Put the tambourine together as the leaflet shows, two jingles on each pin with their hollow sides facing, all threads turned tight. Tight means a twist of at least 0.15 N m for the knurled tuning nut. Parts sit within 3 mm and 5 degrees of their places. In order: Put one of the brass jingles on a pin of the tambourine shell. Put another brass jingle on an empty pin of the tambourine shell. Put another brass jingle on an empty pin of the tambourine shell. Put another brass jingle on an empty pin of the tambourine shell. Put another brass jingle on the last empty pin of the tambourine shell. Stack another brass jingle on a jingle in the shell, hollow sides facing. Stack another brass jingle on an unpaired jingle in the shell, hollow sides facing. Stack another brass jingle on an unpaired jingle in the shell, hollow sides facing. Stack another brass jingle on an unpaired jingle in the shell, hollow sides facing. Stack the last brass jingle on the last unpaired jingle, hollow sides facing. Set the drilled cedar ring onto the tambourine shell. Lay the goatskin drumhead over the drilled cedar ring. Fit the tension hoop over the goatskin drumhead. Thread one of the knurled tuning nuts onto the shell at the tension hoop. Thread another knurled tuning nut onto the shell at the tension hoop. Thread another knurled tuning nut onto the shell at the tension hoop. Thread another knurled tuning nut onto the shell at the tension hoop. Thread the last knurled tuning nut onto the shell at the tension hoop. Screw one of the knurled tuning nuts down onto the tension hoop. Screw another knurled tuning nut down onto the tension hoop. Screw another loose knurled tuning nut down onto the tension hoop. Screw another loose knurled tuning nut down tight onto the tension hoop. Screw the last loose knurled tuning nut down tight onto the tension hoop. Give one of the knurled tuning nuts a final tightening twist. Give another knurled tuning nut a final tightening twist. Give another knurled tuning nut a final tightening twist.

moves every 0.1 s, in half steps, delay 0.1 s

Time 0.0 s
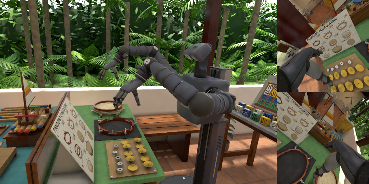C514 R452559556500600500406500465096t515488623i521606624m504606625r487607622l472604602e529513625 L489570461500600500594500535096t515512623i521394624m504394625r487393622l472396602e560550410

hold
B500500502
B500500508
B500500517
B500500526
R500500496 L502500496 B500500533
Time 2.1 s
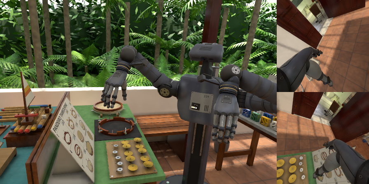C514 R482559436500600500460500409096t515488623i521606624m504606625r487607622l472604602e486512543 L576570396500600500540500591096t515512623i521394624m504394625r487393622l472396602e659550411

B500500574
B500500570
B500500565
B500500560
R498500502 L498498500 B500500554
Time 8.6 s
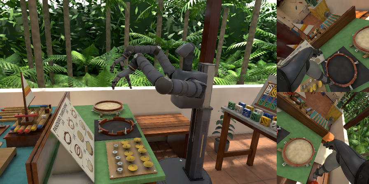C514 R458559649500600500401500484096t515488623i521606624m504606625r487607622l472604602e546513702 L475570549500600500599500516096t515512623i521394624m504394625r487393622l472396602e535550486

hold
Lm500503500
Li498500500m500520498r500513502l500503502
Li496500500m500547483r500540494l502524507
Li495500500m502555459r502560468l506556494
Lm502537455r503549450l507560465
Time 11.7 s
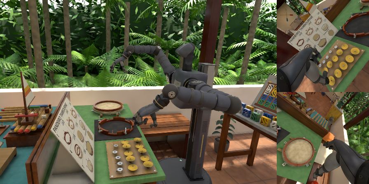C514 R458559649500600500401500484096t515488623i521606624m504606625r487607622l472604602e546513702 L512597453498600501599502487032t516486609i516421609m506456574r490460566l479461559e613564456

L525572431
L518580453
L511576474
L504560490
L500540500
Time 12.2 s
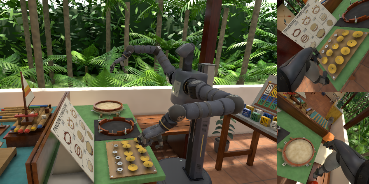C514 R458559649500600500401500484096t515488623i521606624m504606625r487607622l472604602e546513702 L517617439498600501599502484032t516486609i515421609m506456574r490460566l479461560e616563457

L500522502
L500510502
hold
L500500500
hold
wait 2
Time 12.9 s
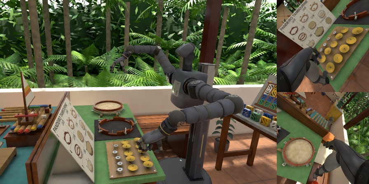C514 R457559649500600500401500484096t515488623i521606624m504606625r487607622l472604602e546513702 L517621439498600501599502484032t516486609i515421609m506456574r490460566l479461560e616564457

L498520500
L496542500
L496560498
L498564498
L498554500
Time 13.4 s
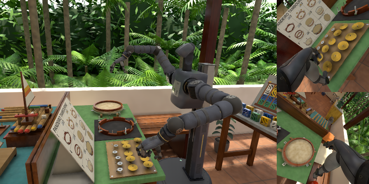C514 R457559649500600500401500484096t515488623i521606624m504606625r487607622l472604602e546513702 L516631438498600501599502484032t516486609i515421609m506456574r490460566l479461560e614564457

L500536500
L502518500
L500506500
hold
hold
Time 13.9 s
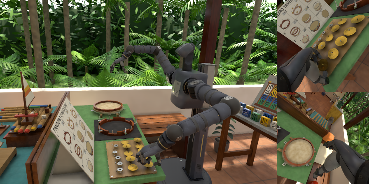C514 R458559649500600500401500484096t515488623i521606624m504606625r487607622l472604602e546513702 L516638438498600501599502484032t516486609i515421609m506456574r490460566l479461560e612566456

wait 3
Lt501492498i501508498
Lt502488498i502511498
L502498502
Lt500495499i500501499
L500500500t499501498i500504498m500500499r500500499l500500499
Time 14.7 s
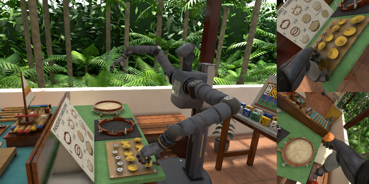C514 R457559649500600500401500484096t515488623i521606624m504606625r487607622l472604602e546513702 L516638439498600501599502484022t517479608i517427609m506456574r490460566l479461560e612565456

Lt499500498i501506497m500500497r500500497l500500497
Ll501500497
Lt500497499i500504499m500500497r500500497
Lm500500497r500500497l501499498
hold
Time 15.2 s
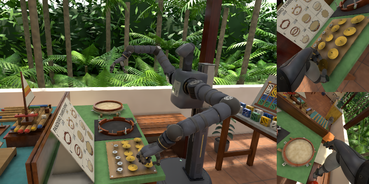C514 R458559649500600500401500484096t515488623i521606624m504606625r487607622l472604602e546513702 L516638438498600501599502484023t517480606i517428608m506456570r491460562l479460556e612565456

Lm500500497r500500497l500500498
L500494500i501505498m500500497l500500498
L500482500
L500462500m500500497r499499499l500499498
L500438502
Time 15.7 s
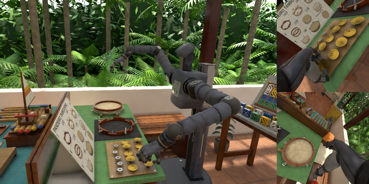C514 R457559649500600500401500484096t515488623i521606624m504606625r487607622l472604602e546513702 L516635438498600501599502484023t517480607i517428608m506456566r491460559l479460553e612565456

L491432520
L476442551500504500500r500499499
L460462576500506500500
L452484590500506500500
L449498598500506500500
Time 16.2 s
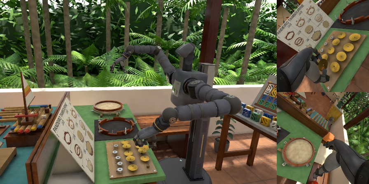C514 R458559649500600500401500484096t515488623i521606624m504606625r487607622l472604602e546513702 L510621451497600500598503482023t517480607i517428608m506456564r490459558l479459552e613564456

L451500600500506500500
L451500600500506500500
Re500500502 L451500598502506500500e444510495
L451500598502508500500
L449496598500508502500
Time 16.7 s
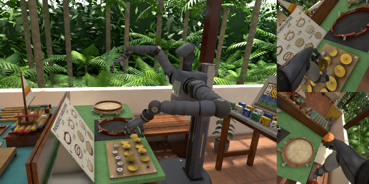C514 R458559649500600500401500484096t515488623i521606624m504606625r487607622l472604602e546513702 L497621478498600501597502476023t517480607i517428608m506456564r490459558l479459552e600568455

L451502600500506500500
L449500598500506500500
L451500598500506500500
L451500598500506502500
L451500598500506502500e415508526
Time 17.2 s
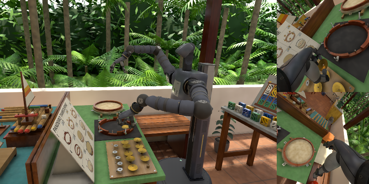C514 R457559649500600500401500484096t515488623i521606624m504606625r487607622l472604602e546513702 L482621508498600501595503469023t517480607i517428608m506456564r490459558l479459552e575573458

L451500598500506500500e410506534
L449498598500508500500e414508538
L449500600500508502500e414510546
L451500598500506502500e415504552
L451500598500506500500
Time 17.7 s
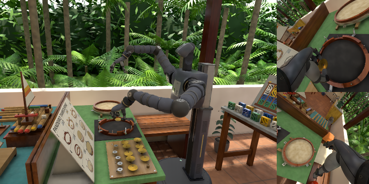C514 R457559649500600500401500484096t515488623i521606624m504606625r487607622l472604602e546513702 L469621532498600501593503463023t517480607i517428608m506456564r490459558l479459552e555574467

L451498598500506500500
L451498598500506500500
L451500598500508502500
L451502598502508502500
L460514584502506502500e451506570
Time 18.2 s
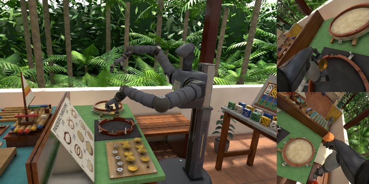C514 R457559649500600500401500484096t515488623i521606624m504606625r487607622l472604602e546513702 L456621559498600501590502457023t517480607i517428608m506456564r490459558l479459552e534576486

L471536561e468510553
L482544533e482516533
L493540512500500500500e495522516
L500524500
L500512498
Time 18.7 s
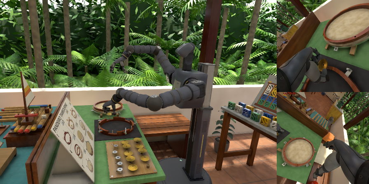C514 R457559649500600500401500484096t515488623i521606624m504606625r487607622l472604602e546513702 L450630571498600501590502456023t517480607i517428608m506456564r490459558l479459552e526579499

hold
hold
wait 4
L502500500
L504502498
L504506498
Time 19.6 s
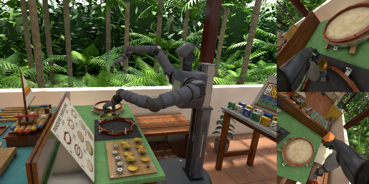C514 R457559649500600500401500484096t515488623i521606624m504606625r487607622l472604602e546513702 L450631571498600501590503456023t517480607i517428608m506456564r490459558l479459552e526580498

L502510498
L500512500
L500512500
L500510500
L500510498
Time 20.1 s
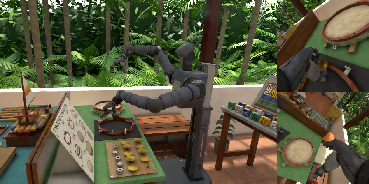C514 R457559649500600500401500484096t515488623i521606624m504606625r487607622l472604602e546513702 L450633570498600501590503456023t517480607i517428608m506456564r490459558l479459552e527582498

L500512500
L500512500
L500512500
L500510500
L500510500
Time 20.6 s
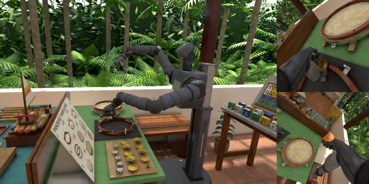C514 R457559649500600500401500484096t515488623i521606624m504606625r487607622l472604602e546513702 L450637570498600501590503456023t517480607i517428608m506456564r490459558l479459552e527583499

L502510500
L502510500
hold
hold
hold
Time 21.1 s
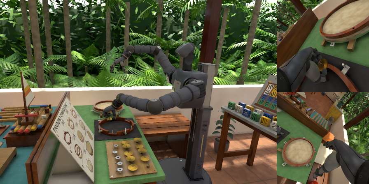C514 R457559649500600500401500484096t515488623i521606624m504606625r487607622l472604602e546513702 L450639570498600501590503456023t517480607i517428608m506456564r490459558l479459552e527585499

Lt499499500i500503499r500499500
Lt501500500i500501500r500500499
Lt500502500i500498500r500501500
Lt499503500i500497500r500501500
Lt499504500i500495500m500500501r500500501
Lt499505501i499494501m500501505r500500502l500500503
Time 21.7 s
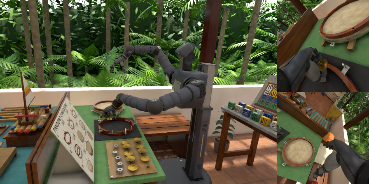C514 R457559649500600500401500484096t515488623i521606624m504606625r487607622l472604602e546513702 L450639570498600501590503456025t517481607i517426608m506456564r490459558l479459552e527585499

Lm500500506r500499504l500501503
Lt499502501m500500506r500500504
Lm500500505r500500504l501502503
Ll501502503
L500488500r500500502
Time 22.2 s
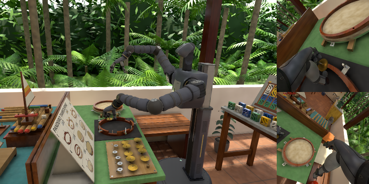C514 R457559649500600500401500484096t515488623i521606624m504606625r487607622l472604602e546513702 L450639570498600501590503456033t516486608i516421609m506457572r490459563l479461556e527585499

L500470500r500500502l500500502
L502444496
L505418488e499454484
L512422465500496500500l500499501
L525456433500488500500
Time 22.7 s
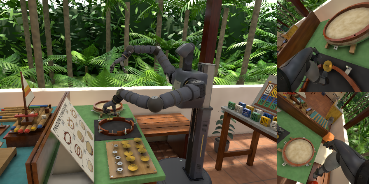C514 R457560649500600500401500484096t515488623i521606624m504606625r487607622l472604602e546513702 L451625568497600501590503456033t515486608i516421609m506457574r490459565l479462559e528577494

L534484409500482500500
L537496400500480500500
L537502398500482498500e559496435
L537504400500482498500e563490437
L537504402500482500500
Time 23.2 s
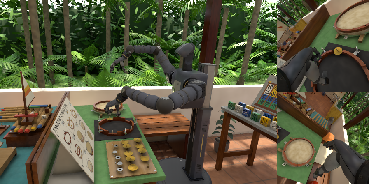C514 R457559649500600500401500484096t515488623i521606624m504606625r487607622l472604602e546513702 L459621546497600501595503470033t515486608i516421609m506457574r490459566l479461560e540576479

L537502400500482500500
L537502398500482498500
L537502398500482498500
L537504400498482500500
L539502400498482500500
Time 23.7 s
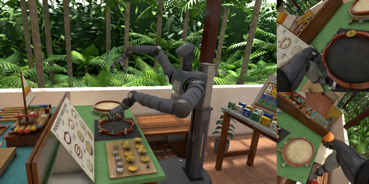C514 R457559649500600500401500484096t515488623i521606624m504606625r487607622l472604602e546513702 L469622518497600501599503487033t515486608i516421609m506457574r490459566l479461560e559575465

L537502400500482500500e571486471
L537502400500482498500e569482475
L537502400500482498500
L537502400500482500500
L537502400500482500500
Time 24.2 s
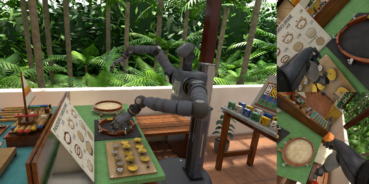C514 R458560649500600500401500484096t515488623i521606624m504606625r487607622l472604602e546513703 L480623490497600500600503504033t515486608i516421609m506457574r490459566l479461560e579572457

L537502400500482500500
L537502398500482500500
L537502398500482500500
L536510404498482500500
L532520415498482500500
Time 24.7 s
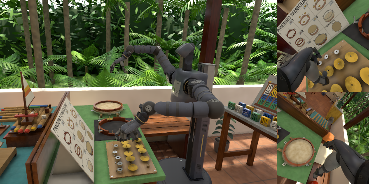C514 R458559649500600500401500484096t515488623i521606624m504606625r487607622l472604602e546513702 L490624462497600500598503521033t515486608i516421609m506457574r490459566l479461560e594569455

L523534437500486500500
L512552465
L505556488
L500544498
L500526500
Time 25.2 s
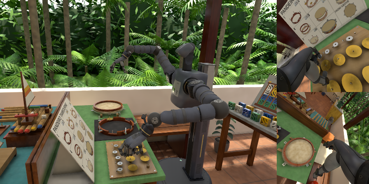C514 R457559649500600500401500484096t515488623i521606624m504606625r487607622l472604602e546513702 L495634448497600500595503530033t515486608i516421609m506457574r490459566l479461560e598570455

hold
L502504502
hold
L500500500
hold
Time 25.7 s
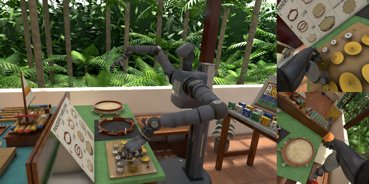C514 R457559649500600500401500484096t515488623i521606624m504606625r487607622l472604602e546513702 L495638448497600499595503530033t515486608i516421609m506457574r490459566l479461560e598571455

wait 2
Lt501491498i501509499
L498498502t502487498i502512499
Li501510499
L498500500t501495500i500501499
Lt500500499i501503498m500500499r500500499l500500499
